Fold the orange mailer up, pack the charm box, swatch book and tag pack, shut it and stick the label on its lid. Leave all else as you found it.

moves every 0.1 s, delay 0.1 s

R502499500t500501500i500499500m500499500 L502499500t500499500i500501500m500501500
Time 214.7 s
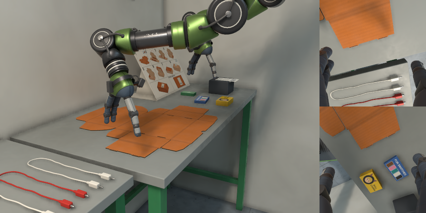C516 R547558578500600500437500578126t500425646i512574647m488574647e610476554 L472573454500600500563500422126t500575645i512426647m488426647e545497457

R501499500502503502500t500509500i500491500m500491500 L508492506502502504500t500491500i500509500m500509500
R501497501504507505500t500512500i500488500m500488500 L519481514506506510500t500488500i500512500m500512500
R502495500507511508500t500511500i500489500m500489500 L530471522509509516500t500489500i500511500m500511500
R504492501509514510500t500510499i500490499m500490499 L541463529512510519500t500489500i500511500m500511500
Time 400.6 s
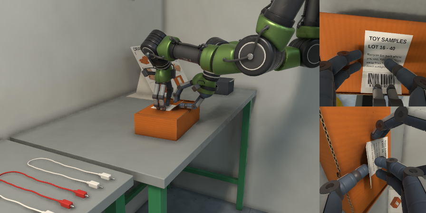C516 R518572513429561535445421527011t500484645i512513646m488513647e631529519 L504575513500600504543496590038t500528645i512474646m488473646e563522441

Lm500500501
R500498500 Li500499501
R501498499
R508498497t500500501 Li500499502
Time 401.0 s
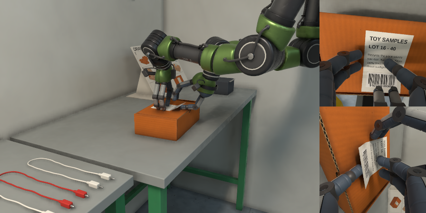C516 R518572513429561535445421527023t500476645i512517646m488517647e631529519 L504575513499600504543497590037t500528645i512474646m488474646e563522441

R515498493t500501500 Li500498502
R523498490t500503500
R529498487t500503499 Lm500500501
R530497486t500503499 L501506500
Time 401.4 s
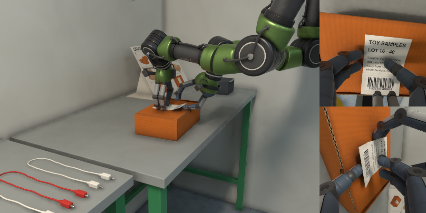C516 R521571511429561535445421527023t500477646i512517646m488517647e634529519 L504575513500600504543497590036t500527645i512475646m488474646e564522441

R529498486t500503499 Li500497502
R521499490
Rt500502500 Li500497502m500499501
hold
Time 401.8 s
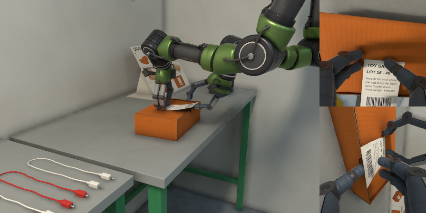C516 R530570507429561535445421527020t500480645i512517646m488517647e641529522 L504575513499600503543497590036t500528645i512475646m488474646e563522441

Li500496502
hold
hold
R506499497
R512498494 Li500495502m500498501
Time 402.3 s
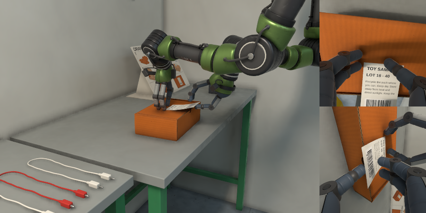C516 R531570506429561535445421527018t500481645i512517646m488517647e642529522 L504575513499600503543497590037t500528645i512475646m488474646e563522441

R517498492t500499500
R517498492
R512498495 Li500495502
R506499497
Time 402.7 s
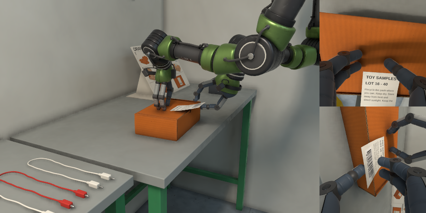C516 R537570504429561535445421527019t500481645i512517646m488517647e645529524 L504575513499600503543497590037t500528645i512474646m488474647e563522441

Li500495502
hold
hold
Ri500496500m500495500 L499493499i500494502
L496480499
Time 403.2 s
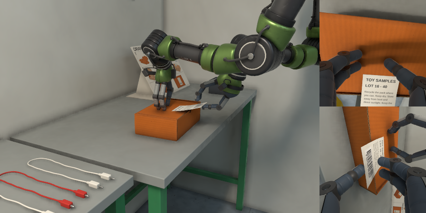C516 R537570503429561535445421527019t500480645i512517646m488517647e646529524 L504575513499600503543497590037t500528645i512474647m488473647e563522441

Ri500496500m500495500 L485468495499500500500
Ri500496500m500495500 L474461491497500501500i500501499m500501499
R502499499i500496500m500495500 L466461486495500502500i500504498
R502498499i500496500m500495500 L464464486494501503500
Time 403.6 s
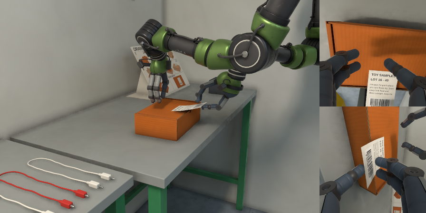C516 R537570503429561535445421527014t500480645i512512646m488511647e646529524 L498565512499600502543499590039t500528645i512470648m488473647e560521443

R499491501501500502500i500496500m500494500 L473475489
R496482502503500505500i500496500m500495500 L485487494
R491474504504500507500i500496500 Li500501500
R487471506504500508500t500502500i500499500m500498499
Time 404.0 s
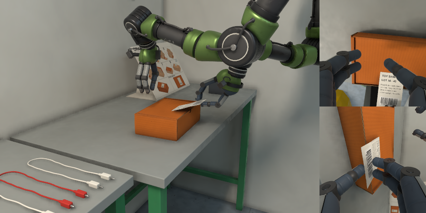C516 R536566504427558536448419525009t500480645i512507646m488505647e646529524 L489558508497600497544504590038t500528645i512473646m488473646e553517445

R481471510503500508500t500509497i500495498m500494497
R475474512503500506500t500517493i500490494m500488493
R469479515502500504500t500521490i500485492m500485492
R465485517t500515492
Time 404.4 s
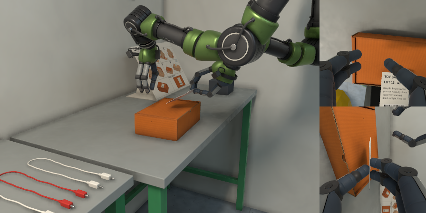C516 R529557507423551538454414522000t500488643i512503644m488500644e644529523 L489557508497600497544504590037t500528645i512473646m488473646e553517445

R463489518t500515493i500488494m500486493
R464492518
R475494513
hold
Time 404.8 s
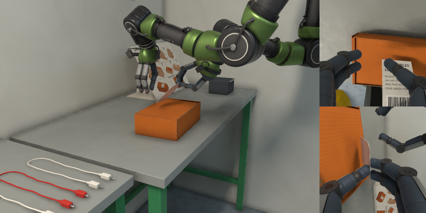C516 R517553513422550538455414522000t500489642i512502644m488500644e635529519 L489557508497600497544504590037t500528645i512473646m488473646e553517446

hold
hold
hold
R495505502500503500500
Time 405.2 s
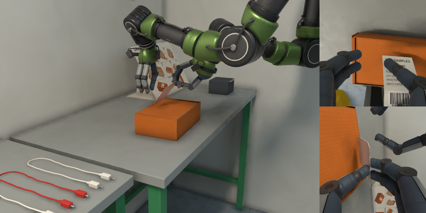C516 R515553514422550538455413522000t500489642i512502644m488500644e632529519 L489557508497600497544504590037t500528645i512473646m488473646e553517445

R490511504500505500500
R491514504
R496514502 L502500501
R504514498 L507505510
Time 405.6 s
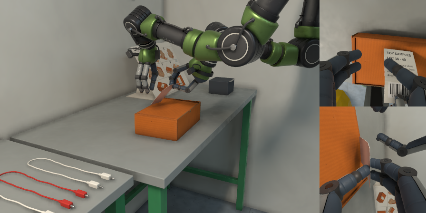C516 R512556516424550541456413524000t500489642i512502644m488500644e629529518 L489558508497600497544504590037t500528645i512473646m488473646e553517445

R510514496 L513512520
R514516494499500499500 L516519523
R514519494498500498500 L516523520501500499500
R512521494497500496500 L514526513502499499500
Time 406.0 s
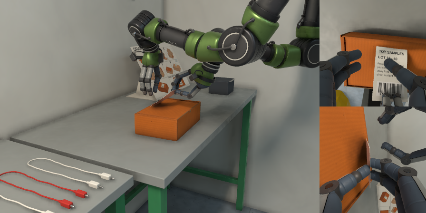C516 R515561514424551541455414524000t500489642i512502644m488500644e632529519 L493562514497600497544504590037t500528645i512473646m488473646e554517447

R511523494497500493500 L512527507503499499500
R509524495496500492500 L509525503503500499500
R507523496496500492500 L507522501
R504516498497500494500 L505519500
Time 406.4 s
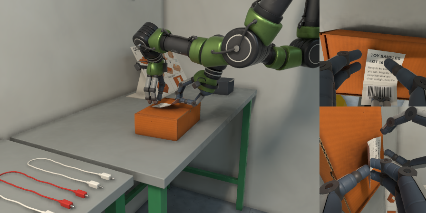C516 R518569513428558539449418528000t500489642i512502644m488500644e633529519 L496571517499600499543501590037t500528645i512473646m488473646e557518447

Rm500486492 L504517499501500500500
L502512499
L502506498
L504498497
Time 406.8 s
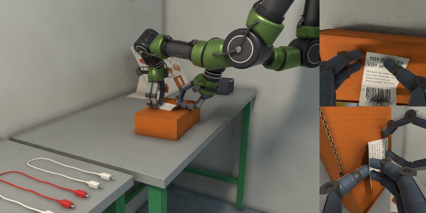C516 R519572512431561538446421529000t500489642i512501644m488500644e631529519 L497575517499600501544499590036t500527645i512473646m488473646e557518446

L509490495t500501501
R501500501 L518490491
L524494489
L521506490
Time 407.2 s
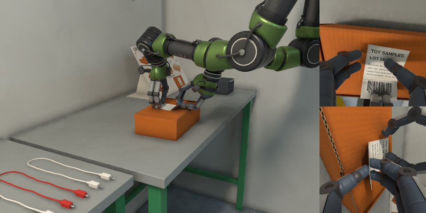C516 R519573512431561538446421529000t500489642i512501644m488500644e631529519 L500573515499600501543500590038t500528646i512473646m488474646e560520445

L513514493
L506513497
L502508499
hold
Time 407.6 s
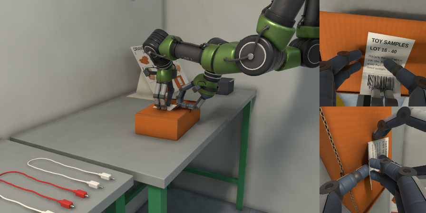C516 R519572512431561538446421529000t500489642i512501644m488500644e631529519 L504575514498600502544499590036t500527645i512473646m488474646e564522442

hold
Rt500511496i500492497m500488494 L501507499499500499500
R500499500t500504499i500497499m500496498 L501508499
R500498500t500499500i500501500m500501500 Lt500502501
R500498501t500498500i500502500m500502500
R500498501t500497500i500503500m500503500 Lm500500501
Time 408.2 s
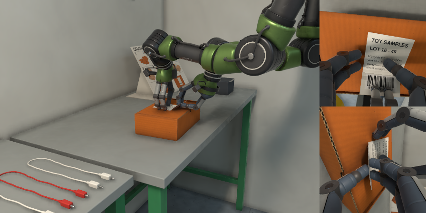C516 R519572512431561538446421529000t500488643i512502645m488500645e631529519 L504575514499600502544499590036t500527645i512473646m488473646e564522442

R500498501t500496500i500505500m500504500 Li500501501
R500497501t500496500m500504500
R501497501 Lt500503501
R506497498t500498499i500501500
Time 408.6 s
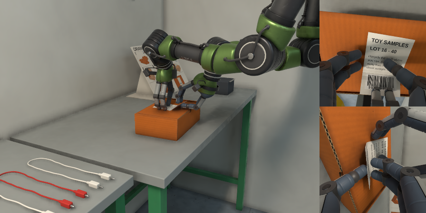C516 R519572512431561538446421529004t500483643i512506644m488504645e631529519 L504575514499600502544499590036t500527645i512474646m488474646e564522442

R511498496 Li500500501
R516498494
R518497492t500503498 L501508500500500500500
R514497493t500503499
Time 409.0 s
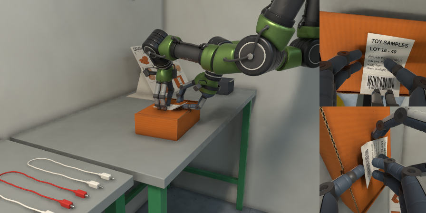C516 R521571512431561538446421529009t500480643i512507644m488505645e633529519 L504575514499600502544499590037t500527645i512474646m488474647e564522442

Rt500503499 Li500500501m500499500
R503500499
hold
hold
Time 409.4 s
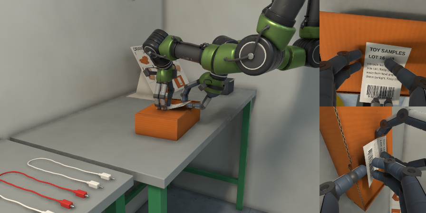C516 R524571510431561538446421529006t500483642i512507644m488506645e635529520 L504575514499600502544499590038t500528646i512473646m488474647e564522442

Rt500501500 L501507499t500501501
L501500500499500500500
R500500500 L500493500
R497500501 L500492500
R493500503
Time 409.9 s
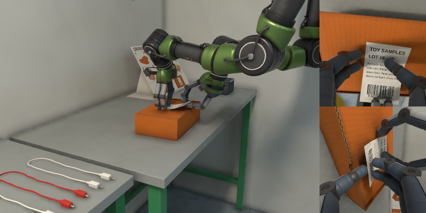C516 R524571510431561538446421529005t500484642i512507644m488506645e635529520 L505575514499600501544500590038t500529646i512473647m488473647e564522442

R491500504 Lt500499499i500500499
R490500505
R489501506t500499501 Lm500501500
R488501506t500498501 Lt500499500
